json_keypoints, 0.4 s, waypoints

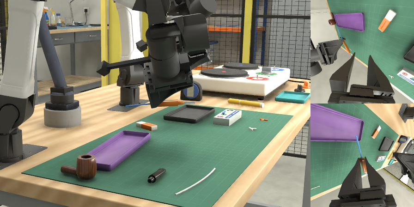R 309 -102 107, -8 61 -79, -44 68 58, 15. L 288 56 138, 19 -65 -74, 21 76 -61, 39. Camera 713 -1070 322, -37 91 -21, 92 38 1
{"right": {"points": [318.8, -175.7, 201.0, 316.7, -114.0, 96.6, 301.2, -90.1, 116.9]}, "left": {"points": [265.4, 133.3, 227.2, 294.2, 78.1, 120.5, 282.0, 33.5, 156.4]}}

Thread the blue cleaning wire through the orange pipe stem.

{"right": {"points": [309.0, -186.4, 203.6, 304.1, -135.2, 93.9, 281.1, -116.8, 108.5]}, "left": {"points": [265.5, 133.4, 227.8, 294.5, 78.1, 121.2, 282.4, 33.5, 157.1]}}
